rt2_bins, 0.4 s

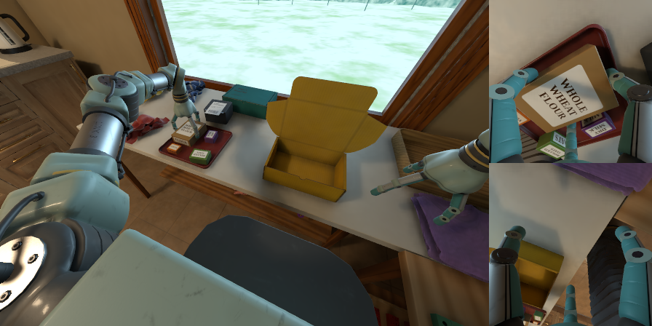R 470 -274 149, 12 7 -99, -98 14 -11, 142, tips 0 -82 147, 71 41 147, -70 41 147. L 586 520 37, 0 0 -100, 100 0 0, 111, tips 0 65 148, 56 -30 147, -54 -29 147. Base. Head 23 49. Camera 98 31 521, 61 26 -75, 39 -92 0

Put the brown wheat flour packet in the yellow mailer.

0 128 128 128 128 128 128 0 128 128 128 128 128 128 128 128 128 127 102 186 128 128 144 83 128 128 128 128 128 128 128 128 128 128 128 128 128 128
